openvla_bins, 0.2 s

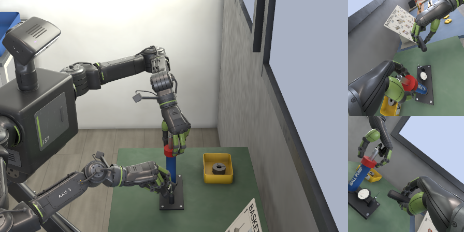R -39 212 1549, 55 61 56, 79 -61 -11, 17, tips 15 29 124, 24 60 126, 6 62 125, -10 43 56, -22 42 50. L -6 106 1698, -4 87 48, -52 -43 74, 43, tips 20 -15 125, 24 -74 126, 5 -71 125, -10 -43 56, -22 -42 51. Base. Camera 1128, 0 -86 -52

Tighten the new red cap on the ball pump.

129 117 129 126 126 133 4 128 128 128 128 128 128 128 128 128 128 128 128 128 128 128 126 120 125 98 103 138 143 127 133 128 128 121 128 128 121 128 128 129 130 128 129 129 128 128 128
